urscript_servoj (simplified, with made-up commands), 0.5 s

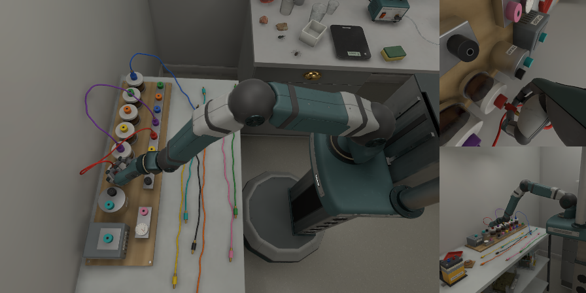R joints -4 66 85 -38 -83, 799 19 125, 75 -55 -37, 54 83 -14, 2, tips 20 34 105, 19 57 108, 7 46 62. Torso joints 785. Base. Camera 477 358 994, -5 -44 -90, -100 -1 6
servoj([-0.0686, 1.1441, 1.4871, -0.6665, -1.4522])
rq_move(248)
set_thumb([0.020, 0.034, 0.105])
set_index([0.019, 0.057, 0.108])
set_middle([0.007, 0.046, 0.062])
set_torso([0.785])
set_base([0.000, 0.000, 0.0000])

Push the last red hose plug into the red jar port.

servoj([-0.0631, 1.1930, 1.4565, -0.6788, -1.4548])
rq_move(255)
set_thumb([0.020, 0.048, 0.099])
set_index([0.022, 0.041, 0.098])
set_middle([0.007, 0.046, 0.063])
set_base([0.000, 0.000, 0.0006])
